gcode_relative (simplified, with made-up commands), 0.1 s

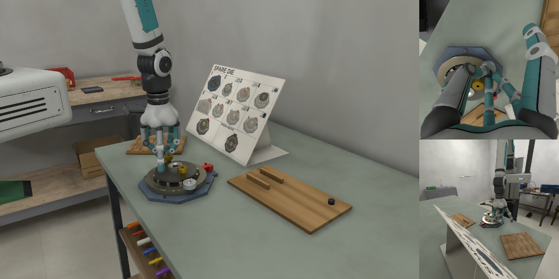R 495 25 68, 3 3 -100, 84 -55 1, 10, tips 0 -12 146, 89 -29 145, 8 10 147, -8 11 146, -90 -29 145. Base. Camera -108 -552 433, 76 53 -37, 56 -83 -3

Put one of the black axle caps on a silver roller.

G91 G1 X0.1 Y-0.4 Z-3.4 A0.0 B0.0 C0.0 S0.0
